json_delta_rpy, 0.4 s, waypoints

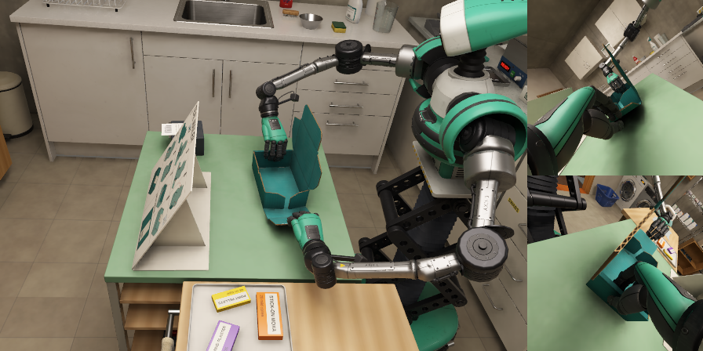R 520 -95 850, -1 0 -100, -42 91 0, 4, tips 15 37 124, 20 57 125, 4 55 125, -13 52 122, -28 54 110. L 432 253 856, 15 -67 -73, -15 71 -68, 4, tips 15 -36 125, 21 -54 125, 4 -56 125, -13 -58 121, -27 -60 109. Base. Camera 572 1133 1683, -1 -80 -60, -99 -5 9

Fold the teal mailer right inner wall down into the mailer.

{"right": {"position": {"x": -0.3, "y": 1.3, "z": 0.0}, "rotation": {"roll": 0.1, "pitch": 0.0, "yaw": 0.1}, "grip": 0.00, "thumb": {"thumb_x": -1.4, "thumb_y": 28.6, "thumb_z": -13.2}, "index": {"index_x": -0.5, "index_y": -17.2, "index_z": -6.9}, "middle": {"middle_x": 0.4, "middle_y": -7.5, "middle_z": -3.6}, "ring": {"ring_x": 0.6, "ring_y": -3.6, "ring_z": -1.6}, "little": {"little_x": 0.1, "little_y": 0.1, "little_z": 0.0}}, "left": {"position": {"x": 4.6, "y": -20.3, "z": 21.1}, "rotation": {"roll": 0.6, "pitch": 0.3, "yaw": 1.1}, "grip": 0.08, "thumb": {"thumb_x": 0.1, "thumb_y": -0.2, "thumb_z": 0.0}, "index": {"index_x": -0.1, "index_y": -6.4, "index_z": 1.8}, "middle": {"middle_x": -0.1, "middle_y": -1.3, "middle_z": 0.7}, "little": {"little_x": -0.1, "little_y": 0.1, "little_z": 0.0}}}
